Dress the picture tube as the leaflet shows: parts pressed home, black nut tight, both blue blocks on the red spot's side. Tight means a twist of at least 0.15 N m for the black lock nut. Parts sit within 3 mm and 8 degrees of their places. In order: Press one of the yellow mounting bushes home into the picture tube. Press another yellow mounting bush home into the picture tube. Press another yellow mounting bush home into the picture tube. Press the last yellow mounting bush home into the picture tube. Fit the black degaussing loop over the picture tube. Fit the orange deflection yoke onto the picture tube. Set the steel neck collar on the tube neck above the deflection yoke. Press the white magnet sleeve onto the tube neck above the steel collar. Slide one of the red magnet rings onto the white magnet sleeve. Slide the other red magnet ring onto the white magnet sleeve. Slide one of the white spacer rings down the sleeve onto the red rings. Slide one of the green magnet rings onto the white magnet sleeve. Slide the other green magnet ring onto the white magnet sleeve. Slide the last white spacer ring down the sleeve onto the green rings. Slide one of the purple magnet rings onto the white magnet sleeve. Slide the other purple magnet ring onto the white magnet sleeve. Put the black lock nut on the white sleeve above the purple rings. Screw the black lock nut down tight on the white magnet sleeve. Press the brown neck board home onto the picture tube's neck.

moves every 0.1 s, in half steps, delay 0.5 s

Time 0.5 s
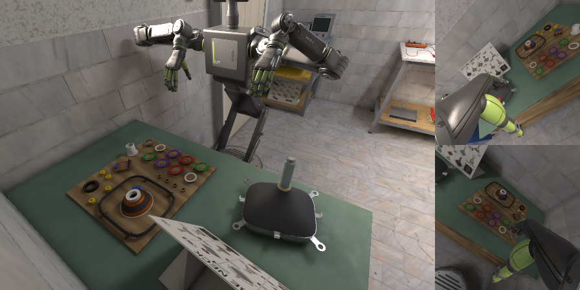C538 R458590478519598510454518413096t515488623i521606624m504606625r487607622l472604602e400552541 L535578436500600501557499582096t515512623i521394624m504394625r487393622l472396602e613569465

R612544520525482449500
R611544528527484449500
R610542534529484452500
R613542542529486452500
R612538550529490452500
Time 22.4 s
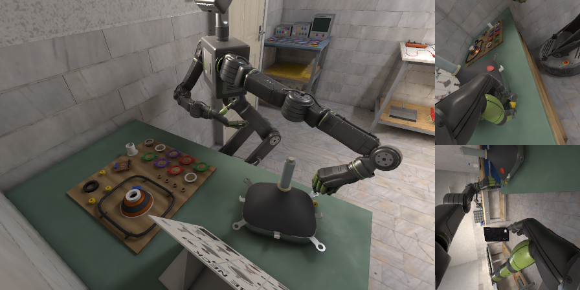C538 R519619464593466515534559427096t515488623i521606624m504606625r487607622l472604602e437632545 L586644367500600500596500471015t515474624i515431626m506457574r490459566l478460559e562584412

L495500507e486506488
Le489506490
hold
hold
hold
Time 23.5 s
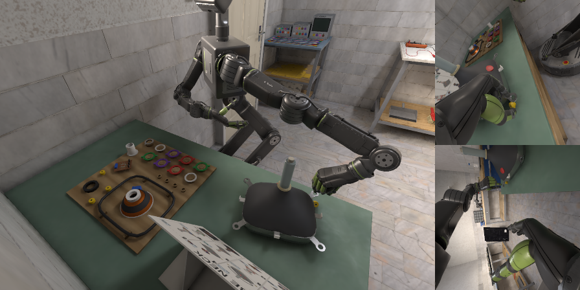C538 R519619464593466515534559427096t515488623i521606624m504606625r487607622l472604602e437631545 L586645367500600500596500471015t515474624i515431626m506457574r490459566l478460559e560585410

L499492506500498498500e520494517
L491496507e549492539
L478496511502500500500
L472496514
L474508512
L480520511
L487516506
hold
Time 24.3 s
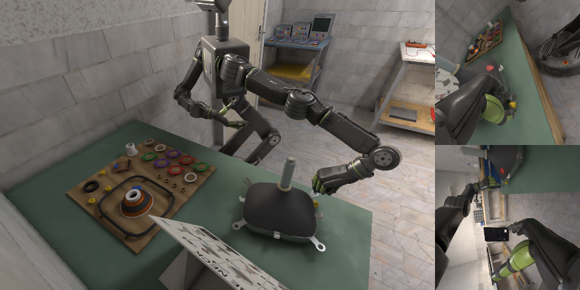C538 R519619464593466516534559427096t515488623i521606624m504606625r487607622l472604602e437631545 L585645368501600501596500472015t515474624i515431626m506457574r490459566l478460559e569583418

L495498503
hold
L497494504t500505500i500496500
L497476504t500511500i500490500
L495452505
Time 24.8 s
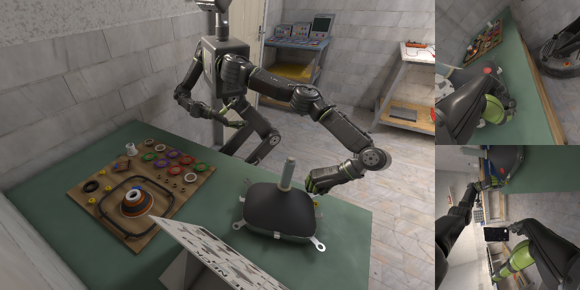C538 R519619463593466515534560427096t515488623i521606624m504606625r487607622l472604602e437631545 L582648369500600501596500472015t515474624i515431626m506457574r490459566l478460559e573584423

L491436509i500494500
L486430510e517460521
L484438512e514458518
L484450512e510470514
L489470507e503486506
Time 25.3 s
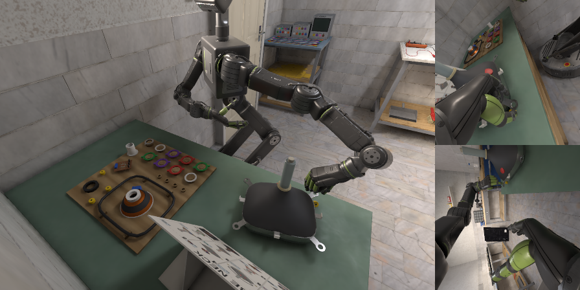C538 R519619463593466516534559427096t515488623i521606624m504606625r487607622l472604602e437631545 L581641370500600501596500472030t515484624i515422626m506457574r490459566l478460559e575581425

L494492503500500500500e500500500
Le497502495
hold
hold
hold
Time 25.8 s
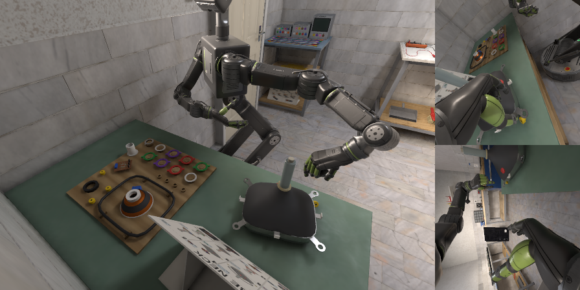C538 R519619464593466516534559427096t515488623i521606624m504606625r487607622l472604602e437632545 L579629372500600500596500472031t515485624i515421626m506457574r490459566l478460559e579572430

hold
L497496504
hold
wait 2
B499501503
B495506513
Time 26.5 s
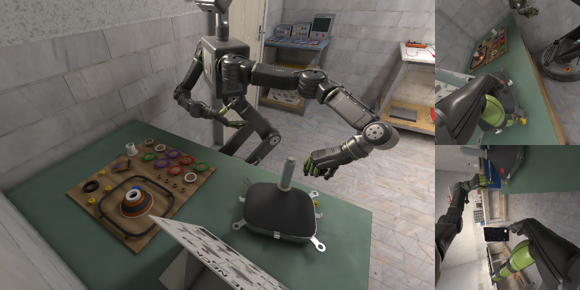C538 R519619464593466515534559427096t515488623i521606624m504606625r487607622l472604602e437632545 L579629372500600500596500472031t515485624i515421626m506457574r490459566l478460559e579572431

B489512528
B483519544
B478524556
B475527564
B473528568
B473529569
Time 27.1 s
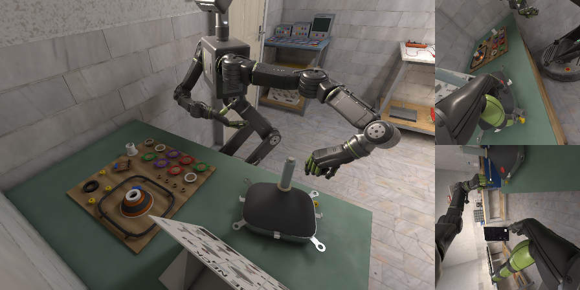C538 R523619463592466519537559429096t515488623i521606624m504606625r487607622l472604602e439632540 L587629373501600500597499476031t515485624i515421626m506457574r490459566l478460559e586572432

B474527566
B476524559
B481520549
B486515536
B492509521
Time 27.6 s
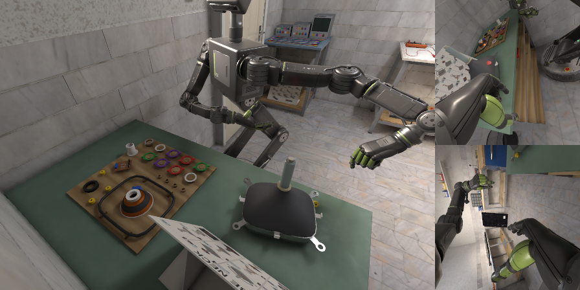C538 R554619460586466539551560438096t515488623i521606624m504606625r487607622l472604602e456632515 L635629386500600500600500497031t515485624i515421626m506457574r490459566l478460559e624572445

hold
hold
hold
hold
hold
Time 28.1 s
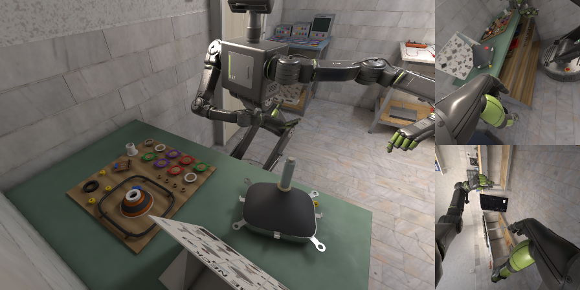C538 R580619464577466554562560449096t515488623i521606624m504606625r487607622l472604602e470632501 L673629407500600500599500517031t515485624i515421626m506457574r490459566l478460559e648571461

hold
hold
hold
hold
hold
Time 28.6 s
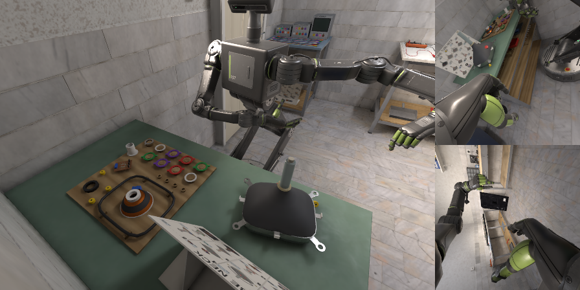C538 R579619463577466554562559449096t515488623i521606624m504606625r487607622l472604602e470632501 L673629407500600500599500516031t515485624i515421626m506457574r490459566l478460559e648572460

L488502472502490498500t500497500i500503500
L478506440502478498500t501489499i501511499m500500498r500500499l501500499
L462506414504466499500t500494499i500506499m500500499r500501500l501500500
L447504400506458497500t500501500i500499500m500500501l501501501
Re502500498 L434502396506452497500m500500501r500500501e496494471
